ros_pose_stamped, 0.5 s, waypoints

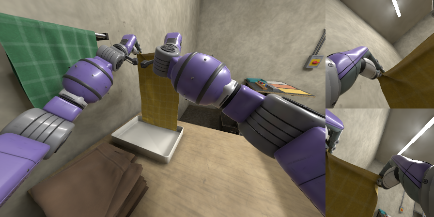R 765 32 460, 93 -12 -34, 34 -4 94, 0, tips 14 45 121, 17 55 125, 3 52 124, -13 49 122. L 823 208 467, 93 -11 -34, -34 4 -94, 0, tips 9 -44 123, 21 -45 124, 3 -54 128, -12 -47 122. Base. Head 7 26. Camera 204 11 443, 89 11 -43, 12 -99 0
right_pose: {position: {x: 0.7650, y: 0.0315, z: 0.4596}, orientation: {x: 0.615, y: 0.542, z: 0.378, w: 0.431}}
right_gripper: {position: 0.0000}
right_thumb: {thumb_x: 0.0139, thumb_y: 0.0455, thumb_z: 0.1214}
right_index: {index_x: 0.0173, index_y: 0.0550, index_z: 0.1252}
right_middle: {middle_x: 0.0033, middle_y: 0.0524, middle_z: 0.1240}
right_ring: {ring_x: -0.0128, ring_y: 0.0491, ring_z: 0.1221}
left_pose: {position: {x: 0.8228, y: 0.2081, z: 0.4666}, orientation: {x: -0.542, y: 0.613, z: -0.430, w: 0.381}}
left_gripper: {position: 0.0000}
left_thumb: {thumb_x: 0.0087, thumb_y: -0.0443, thumb_z: 0.1231}
left_index: {index_x: 0.0208, index_y: -0.0454, index_z: 0.1239}
left_middle: {middle_x: 0.0027, middle_y: -0.0538, middle_z: 0.1277}
left_ring: {ring_x: -0.0121, ring_y: -0.0470, ring_z: 0.1218}
base: {forward: 0.0000, left: 0.0000, turn_left: 0.000}
head: {pan: 0.119, tilt: 0.449}

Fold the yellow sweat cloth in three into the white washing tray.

right_pose: {position: {x: 0.7334, y: 0.0429, z: 0.4496}, orientation: {x: 0.614, y: 0.542, z: 0.378, w: 0.431}}
right_thumb: {thumb_x: 0.0185, thumb_y: 0.0665, thumb_z: 0.1108}
right_index: {index_x: 0.0199, index_y: 0.0365, index_z: 0.1170}
right_middle: {middle_x: 0.0044, middle_y: 0.0457, middle_z: 0.1209}
right_ring: {ring_x: -0.0128, ring_y: 0.0495, ring_z: 0.1221}
left_pose: {position: {x: 0.7913, y: 0.2194, z: 0.4566}, orientation: {x: -0.542, y: 0.613, z: -0.430, w: 0.381}}
left_thumb: {thumb_x: 0.0190, thumb_y: -0.0735, thumb_z: 0.1079}
left_index: {index_x: 0.0183, index_y: -0.0289, index_z: 0.1155}
left_middle: {middle_x: 0.0050, middle_y: -0.0407, middle_z: 0.1197}
left_ring: {ring_x: -0.0121, ring_y: -0.0477, ring_z: 0.1218}
base: {forward: -0.0003, left: 0.0000, turn_left: 0.000}
